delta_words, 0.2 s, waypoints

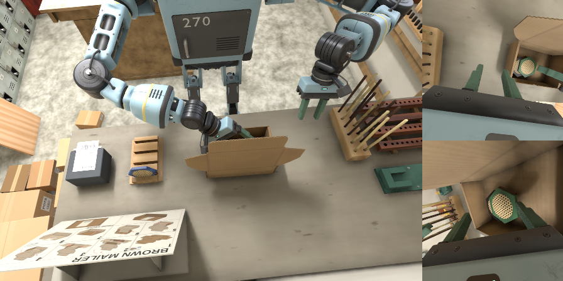R 71 757 378, 70 70 -16, -71 70 -5, 96. L 284 645 423, -7 93 -36, -99 -10 -6, 40. Base. Camera 840, -3 89 46, 100 4 0

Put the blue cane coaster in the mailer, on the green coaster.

R left 58 up 93 away 7 tipaway 1 cw 5 tipleft 11 close 62 L right 0 tipaway 0 B500500500
